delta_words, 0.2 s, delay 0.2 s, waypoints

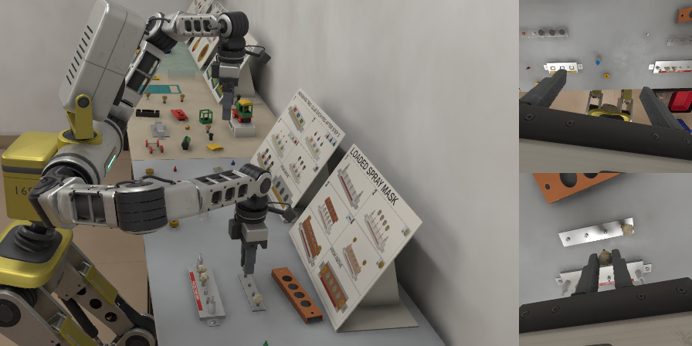R 31 778 1214, 0 100 0, 28 0 -96, 20. L -40 526 1547, 0 100 0, -2 0 -100, 110. Base. Camera 864, 3 41 91, 100 -7 0

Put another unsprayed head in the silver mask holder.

R left 25 near 5 ccw 51 close 3 L right 0 B500500500
